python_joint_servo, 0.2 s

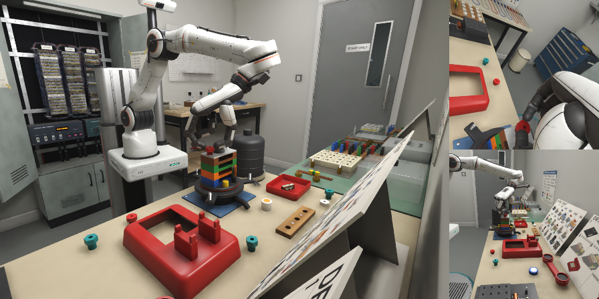R joints -13 31 73 -76 134 89, 600 13 169, -3 -3 -100, -58 -81 4, 8, tips 25 46 155, 25 87 157, 9 64 89, -14 61 80, -31 60 73. Torso joints 465. Base. Camera 1123 -361 361, -74 61 -29, 63 77 1
arm.servo_j([-0.230, 0.537, 1.283, -1.318, 2.342, 1.548])
arm.gripper.move(0.008)
arm.move_thumb(0.025, 0.046, 0.155)
arm.move_index(0.025, 0.087, 0.157)
arm.move_middle(0.009, 0.064, 0.089)
arm.move_ring(-0.014, 0.061, 0.080)
arm.move_little(-0.031, 0.060, 0.073)
torso.move(0.465)
base.move(0.000, 0.000, 0.000)

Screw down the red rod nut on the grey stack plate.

arm.servo_j([-0.230, 0.538, 1.282, -1.321, 2.345, 1.543])
arm.gripper.move(0.013)
arm.move_thumb(0.025, 0.043, 0.155)
arm.move_index(0.025, 0.091, 0.158)
arm.move_middle(0.009, 0.064, 0.090)
arm.move_little(-0.030, 0.059, 0.073)
